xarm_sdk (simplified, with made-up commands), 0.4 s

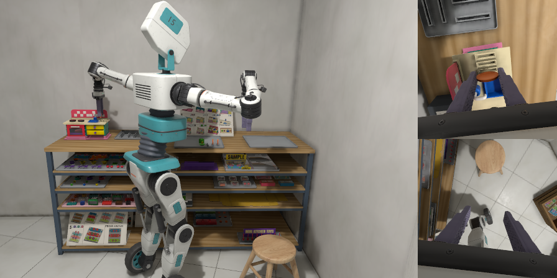R 352 -328 240, 0 0 -100, -48 -88 0, 70. L -36 753 177, 0 -1 -100, -56 -83 1, 44. Base. Camera -737 -1365 565, 61 75 -26, 78 -62 2
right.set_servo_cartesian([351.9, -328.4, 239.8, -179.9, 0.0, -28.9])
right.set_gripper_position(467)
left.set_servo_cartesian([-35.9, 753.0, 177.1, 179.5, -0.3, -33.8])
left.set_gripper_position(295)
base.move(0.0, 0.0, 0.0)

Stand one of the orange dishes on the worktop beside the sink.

right.set_servo_cartesian([351.9, -328.3, 239.8, -179.9, 0.0, -28.8])
left.set_servo_cartesian([-36.6, 752.9, 164.7, 179.6, -0.2, -33.7])
left.set_gripper_position(229)
